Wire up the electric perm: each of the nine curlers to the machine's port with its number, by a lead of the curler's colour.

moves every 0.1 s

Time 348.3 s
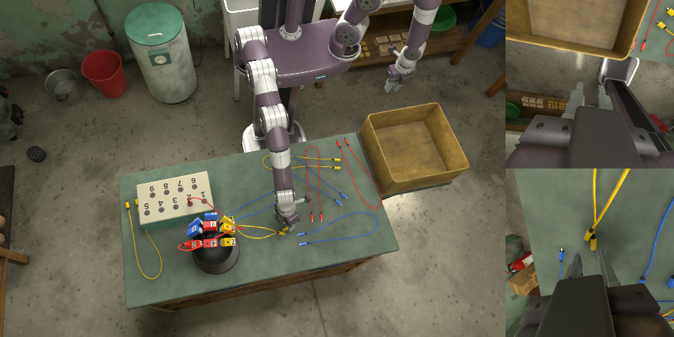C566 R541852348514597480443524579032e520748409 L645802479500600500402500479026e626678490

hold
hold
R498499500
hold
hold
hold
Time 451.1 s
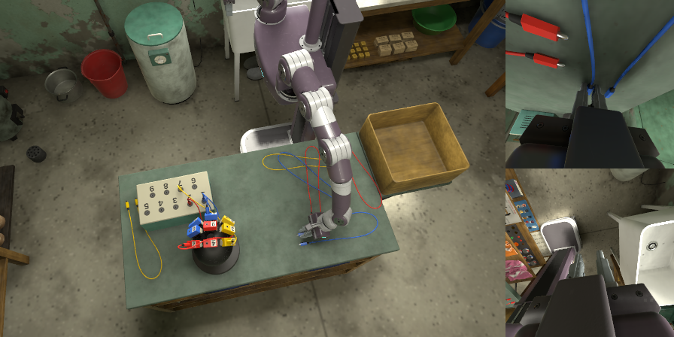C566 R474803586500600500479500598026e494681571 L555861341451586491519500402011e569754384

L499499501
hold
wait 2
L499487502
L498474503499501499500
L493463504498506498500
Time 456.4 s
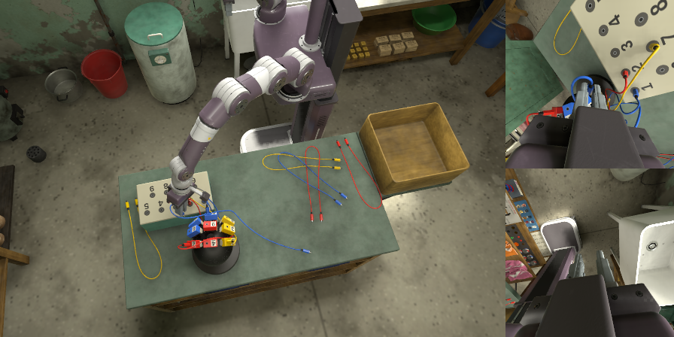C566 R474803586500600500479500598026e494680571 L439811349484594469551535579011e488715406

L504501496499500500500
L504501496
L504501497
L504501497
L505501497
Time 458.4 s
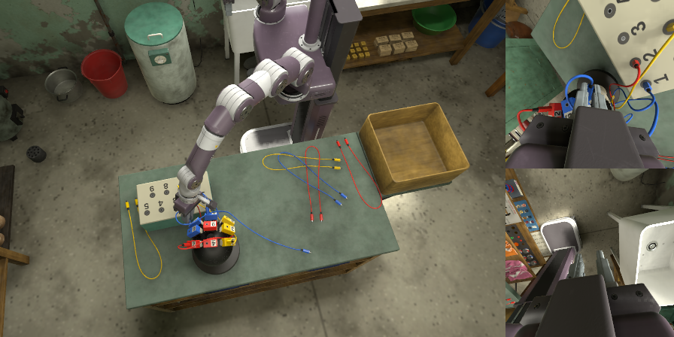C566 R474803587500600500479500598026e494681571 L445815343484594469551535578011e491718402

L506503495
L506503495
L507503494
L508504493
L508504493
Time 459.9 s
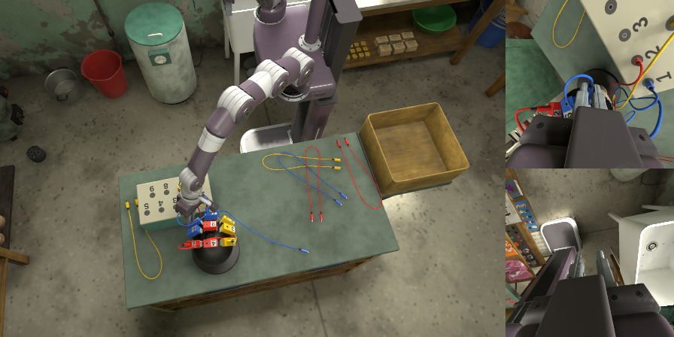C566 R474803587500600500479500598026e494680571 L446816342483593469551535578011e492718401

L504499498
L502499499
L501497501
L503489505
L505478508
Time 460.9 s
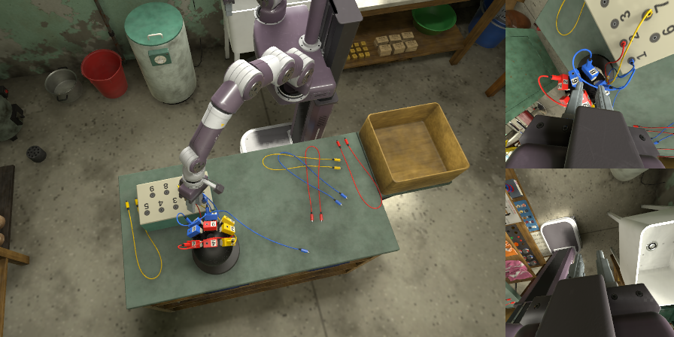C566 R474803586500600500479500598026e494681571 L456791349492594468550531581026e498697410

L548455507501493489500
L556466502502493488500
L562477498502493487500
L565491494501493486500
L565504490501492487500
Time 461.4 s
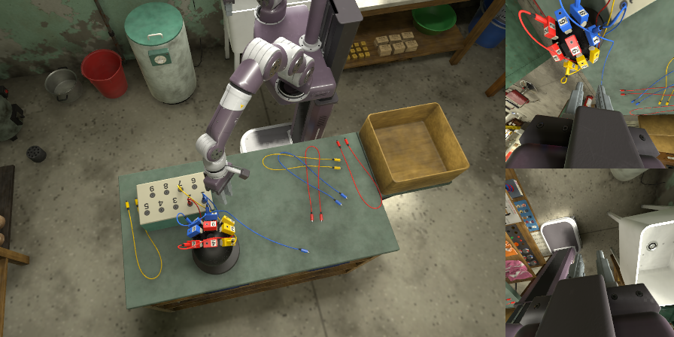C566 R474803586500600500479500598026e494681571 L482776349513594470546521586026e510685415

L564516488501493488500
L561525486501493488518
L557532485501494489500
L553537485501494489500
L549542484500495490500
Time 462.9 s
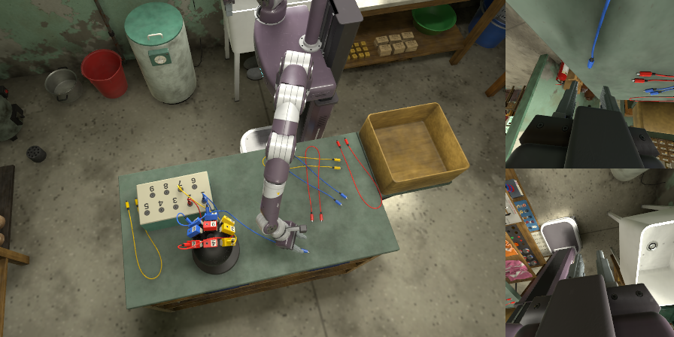C566 R474803586500600500479500598026e494681571 L552845326560578485525499597044e526748380

L510527497
L505515499
hold
hold
hold
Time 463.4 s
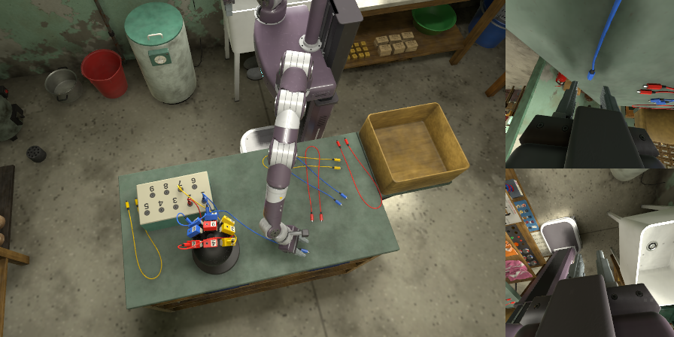C566 R474803586500600500479500598026e494681571 L555853325560578484526500597044e528757381

L501501501499501500482
L502503500
L502504500500501500500
L501504500500502501500
L501504500500502501500
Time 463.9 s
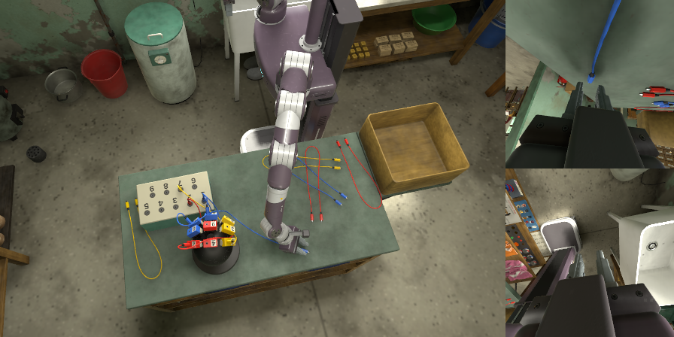C566 R474803586500600500479500598026e494681571 L555855325559579482528500596026e528758381

L501504500
L501504500500502500500
L501505501
L501504501
L500503500
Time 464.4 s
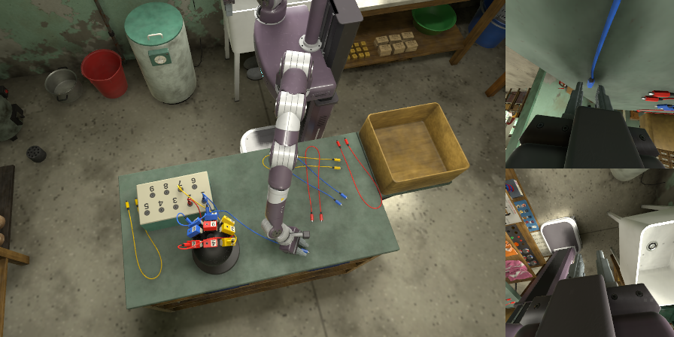C566 R474803586500600500479500598026e494681571 L556858325559579481530500595026e529761381

L500503501
L500504501
L500503500
L500503501
L500504501
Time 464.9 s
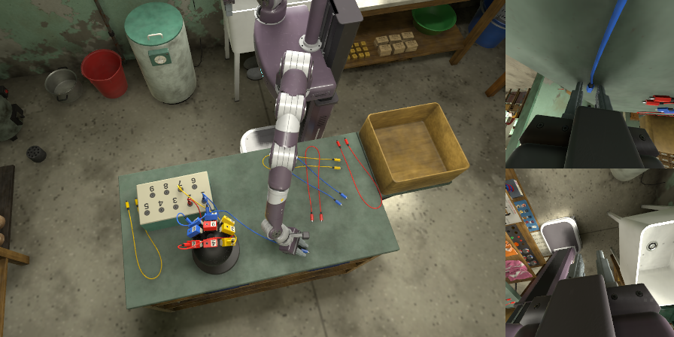C566 R474803586500600500479500598026e494681571 L556861325559579481530500595026e529764382

L500503501
L500499501
hold
hold
hold
hold
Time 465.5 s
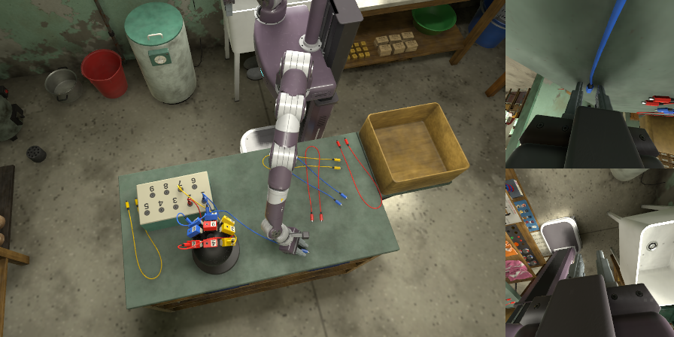C566 R474803586500600500479500598026e494681571 L556861325559579481530500595026e529764382

hold
L500499500500500500474
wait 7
L501499501
hold
hold
hold
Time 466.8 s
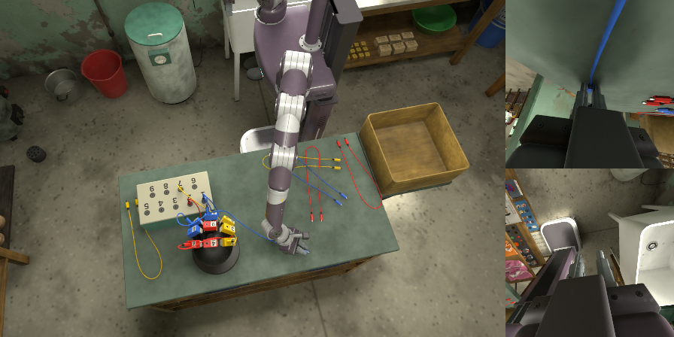C566 R474803586500600500479500598026e494681571 L556861325559579481530500595011e529764382

L497488504
L493477507499500501500
L485469513498497504500
L477464521496493507500
L467462527494490511500
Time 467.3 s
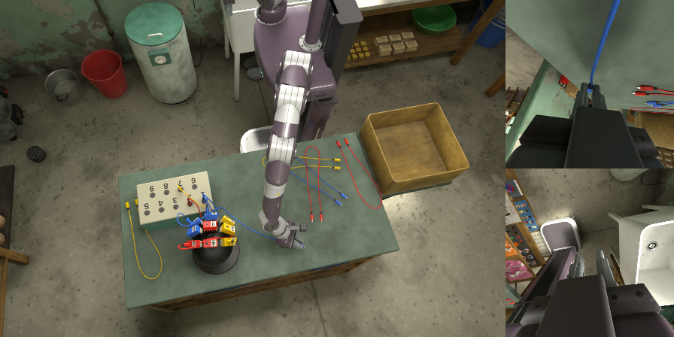C566 R474803586500600500479500598026e494681571 L549849330555581480526506596011e525746381

L459463531493488513500
L455465533493486515500
L452467535492486516500
L450470534491486516500
L448473533492486517500
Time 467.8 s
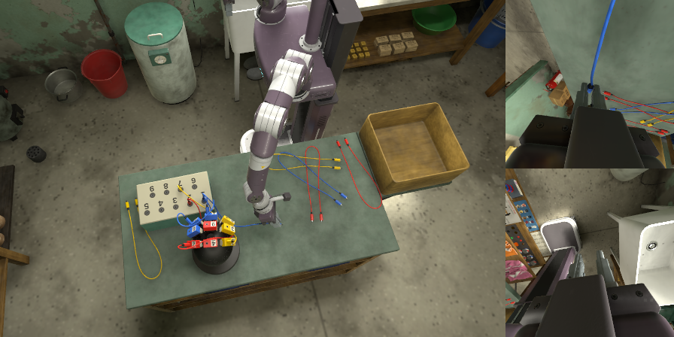C566 R474803586500600500479500598026e494681571 L525831346538590477499526597011e515718392

L447475532492486517500
L445476532491485517500
L444478531491485517500
L444480529491486518500
L442481528490485518500
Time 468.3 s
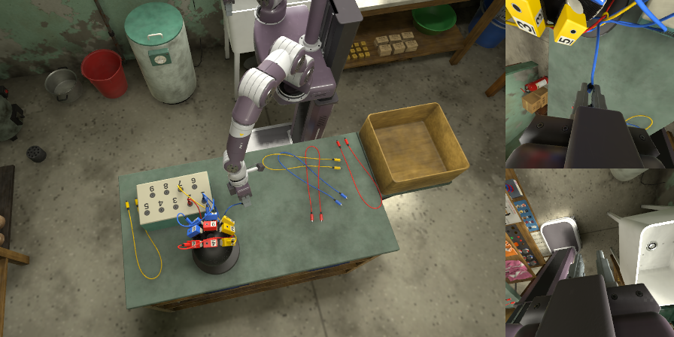C566 R474803586500600500479500598026e494681571 L498820360519593469468536588011e506704409

L442482527490485518500
L441484525490485519500
L440487523490485519500
L438488521490484520500
L438490519489484520500
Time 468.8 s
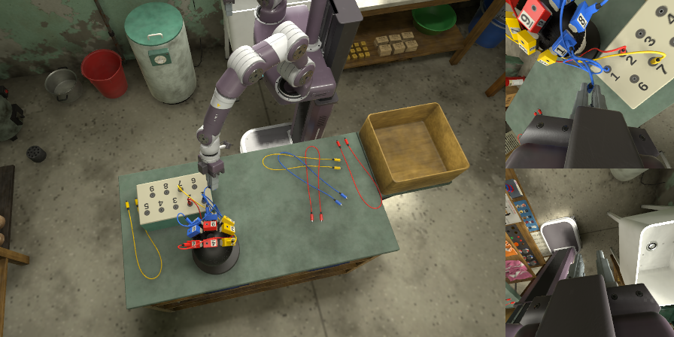C566 R474803586500600500479500598026e494681571 L463811374499587451431534563011e498705427

L437493517488483521500
L436496514487482522500
L437501510487482523500
L442507505487483523500
L452513500488484521500
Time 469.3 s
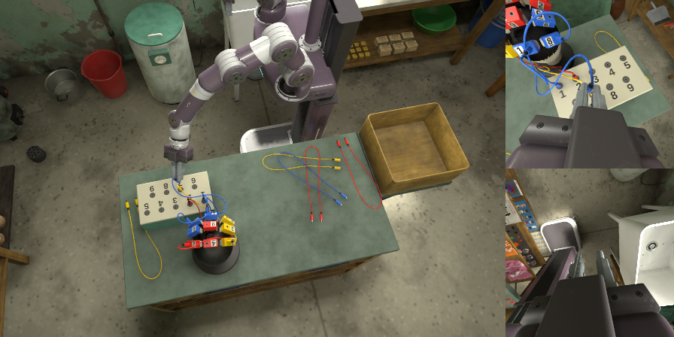C566 R474803587500600500479500598026e494680571 L430811380488571430405513529011e485723438

L463518496489487517500
L477522494493493511500
L489521494
L496513496
L500505498
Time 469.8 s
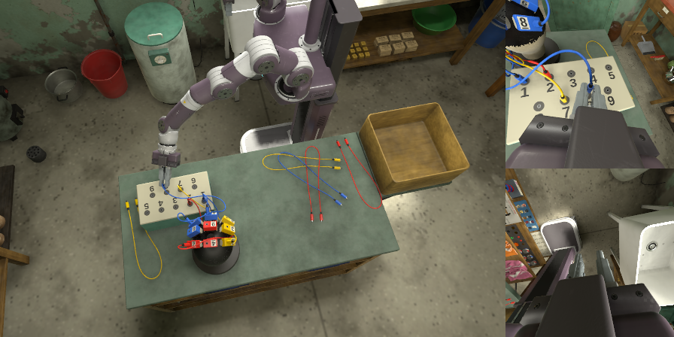C566 R474803586500600500479500598026e494680571 L419821378487561422401500517011e478742439

hold
L501499500
hold
hold
L501499499
hold
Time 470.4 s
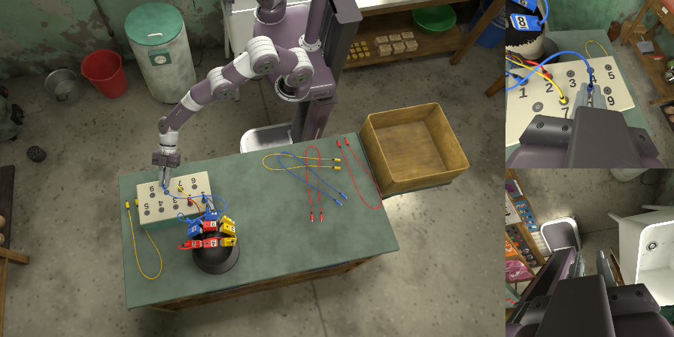C566 R474803586500600500479500598026e494680571 L419821377487561422401500517011e478742439

L501499499
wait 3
L501500500
L501502500
L501504500501500500500
L501505500
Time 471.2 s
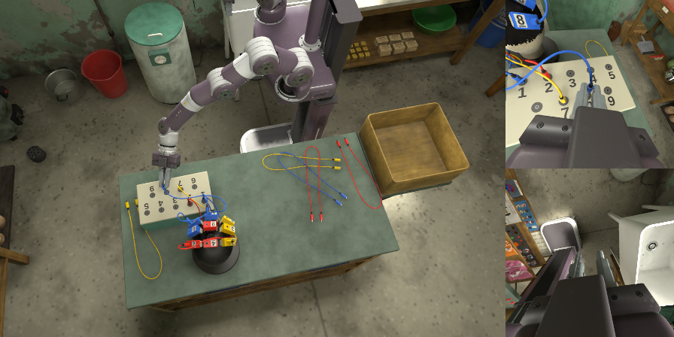C566 R474803586500600500479500598026e494680571 L419822377487562422401500517011e478743438

L501506500
L501505500
L501504500
L501505500
L501505500
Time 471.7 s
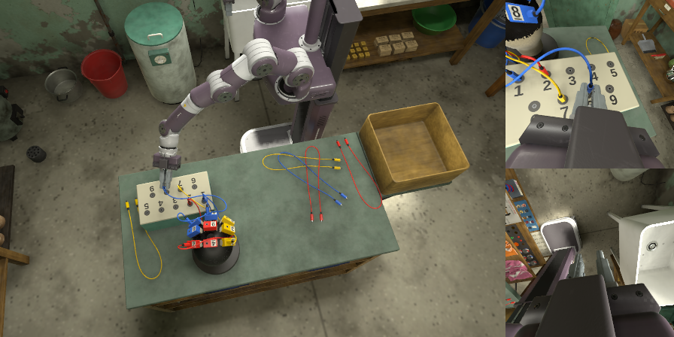C566 R474803586500600500479500598026e494680571 L419826377487562423401500517011e477746438

L501505500
L501505500
L501505500
L501504500
L501503500
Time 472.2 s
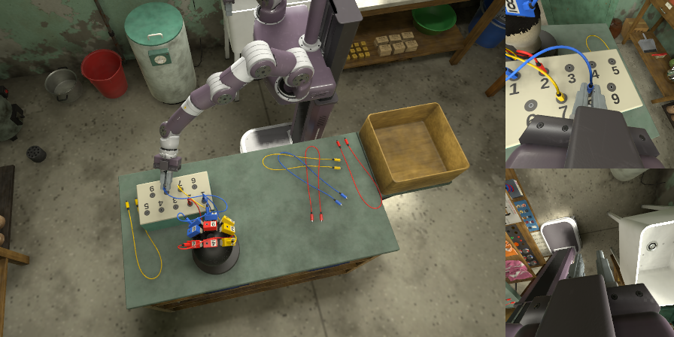C566 R474803586500600500479500598026e494680571 L419829377487562423401500517011e477748438

L501502500
L501502500
L501502500
L501503500
L501504500501500500500
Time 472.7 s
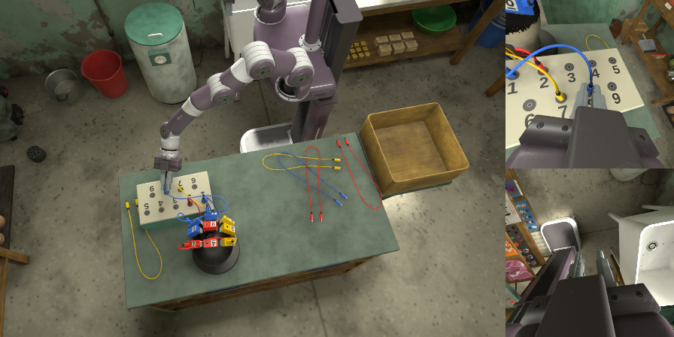C566 R474803587500600500479500598026e494680571 L419829377487561422401500517011e477750438

L501505500
L501506500
L501508500
L501508500
L501509500
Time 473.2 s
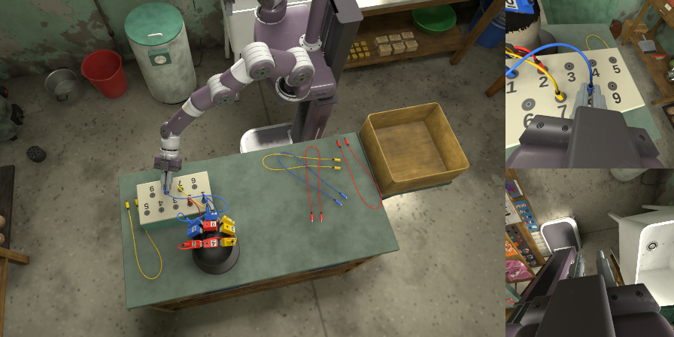C566 R474803587500600500479500598026e494681571 L419830377487561422401500516011e477751438

L501510500
L501511500
L501512500
L501513500
L501512499
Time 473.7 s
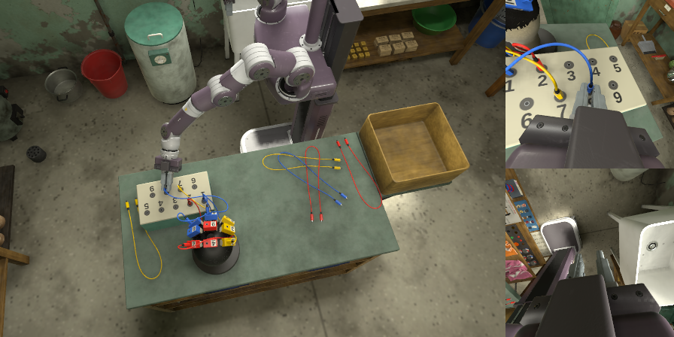C566 R474803587500600500479500598026e494681571 L418831377487560421401499516011e477752438

L500501499501500500500
hold
hold
L500501500501501500500
hold
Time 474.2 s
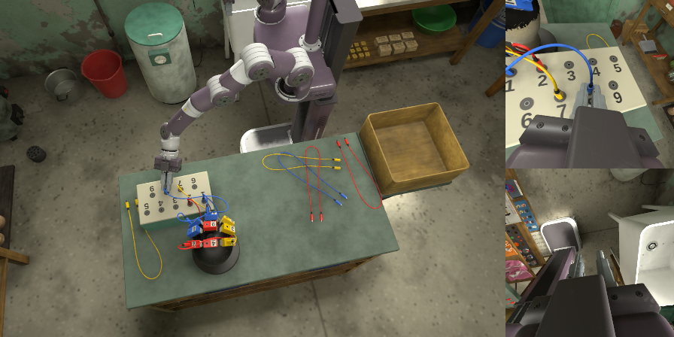C566 R474803587500600500479500598026e494681571 L418831377487561422401500516011e477752438

hold
L501501500502500500515
hold
L501499500
L502496501
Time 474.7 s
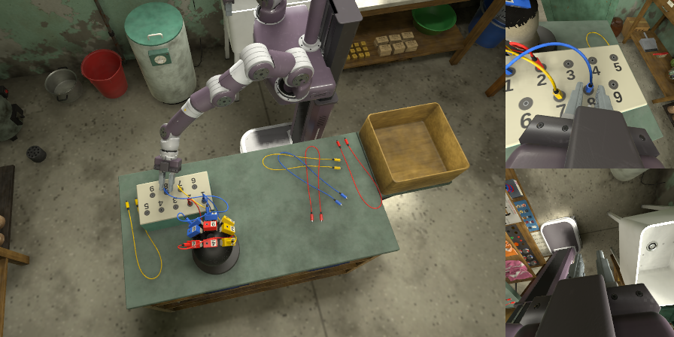C566 R474803586500600500479500598026e494681571 L418832377487562423401500516026e477751438

L505489506
L508481512
L515470516503501495500
L522462518506503487500
L531455518509505481500
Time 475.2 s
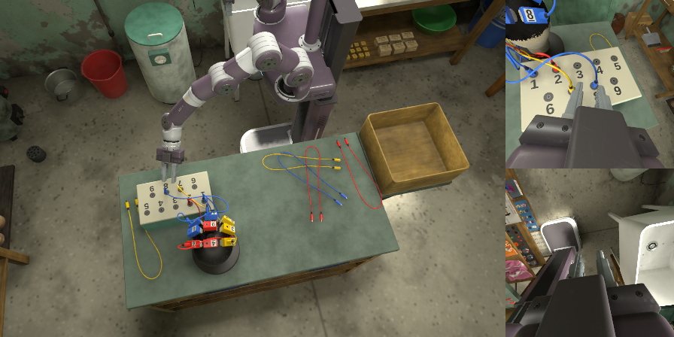C566 R474803586500600500479500598026e494680571 L424820384490566426402507519026e480736441

L539453517512507478500
L546454516515508477500
L549457515517509477500
L551463513519511479500
L552469512520512482500
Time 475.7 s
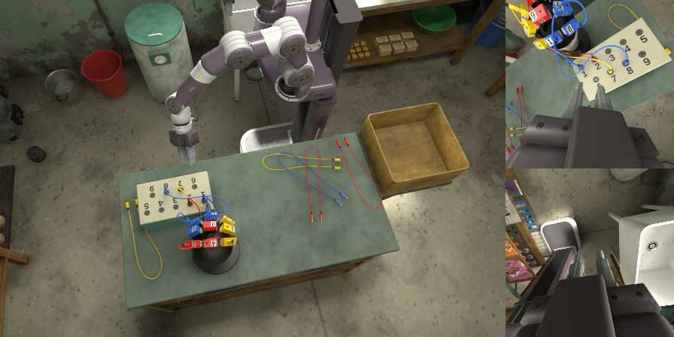C566 R474803587500600500479500598026e494681571 L447797392507584446416534542026e493704441

L553474511520512485500
L553478511519513488500
L554484511519515491500
Re501500500 L554489510519515493500e530472496
L553495509518515496500
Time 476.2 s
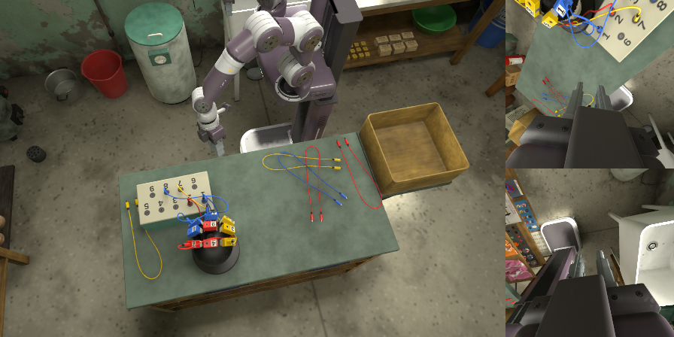C566 R474803586500600500479500598026e494681571 L475787398514596474438529573026e511686440

L551500508517515498500
L549506508514515500500
L547510508512515502500
L544516508510515504500
L540520507508515505500
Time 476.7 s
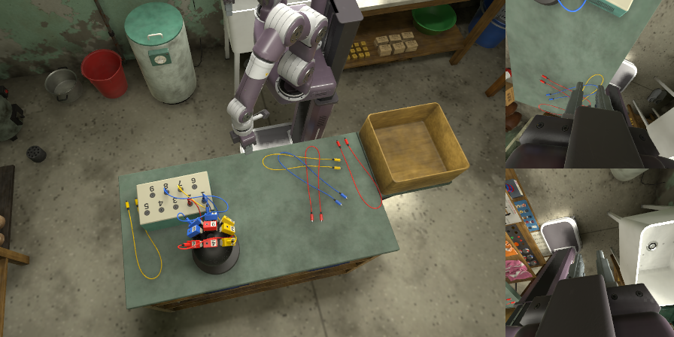C566 R474803586500600500479500598026e494681571 L500791403507600496462507592026e525680439

L533522506506513504500
L525521505504511503500
L518520504502508502500
R500500500 L513516503501505502500
L507509502
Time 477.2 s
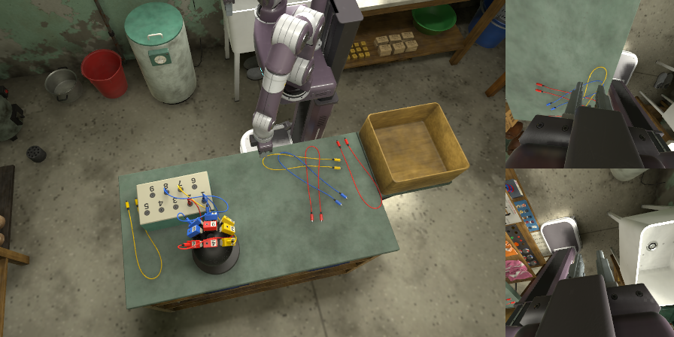C566 R474803586500600500479500598026e494681571 L513802405500600502479498598026e528683434

hold
hold
hold
B500499503
B499498511
